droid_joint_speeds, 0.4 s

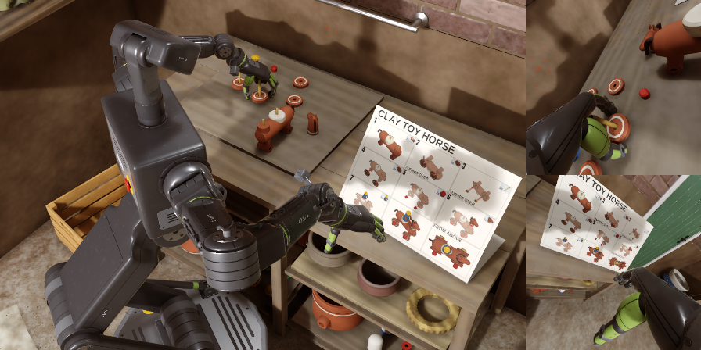R joints 19 118 -24 138 77 -42 52, 354 -347 197, 0 0 -100, 100 0 0, 96, tips 15 -12 123, 21 106 124, 4 106 125, -13 107 122, -28 104 102. L joints 23 77 -33 96 78 -44 -2, 472 440 38, 0 0 -100, -97 25 0, 60, tips 15 -9 124, 24 -85 125, 6 -85 125, -10 -40 64, -21 -39 58. Torso joints 351. Base. Camera -204 -1163 1359, 28 66 -70, 91 -41 -3

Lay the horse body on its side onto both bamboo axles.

[0.00, 0.00, 0.00, 0.00, 0.00, 0.00, 0.00, 0.00, 0.000, 0.000, 0.000, 0.000, 0.000, 0.000, 0.000, 0.000, 0.000, 0.000, 0.000, 0.000, 0.000, 0.000, 0.000, 0.10, 0.07, 0.06, 0.08, 0.05, -0.18, 0.13, 0.35, 0.000, 0.009, 0.000, -0.001, -0.007, 0.000, 0.000, -0.006, 0.000, 0.000, 0.000, 0.003, -0.002, -0.001, 0.003, 0.000, 0.000, 0.000, 0.000]
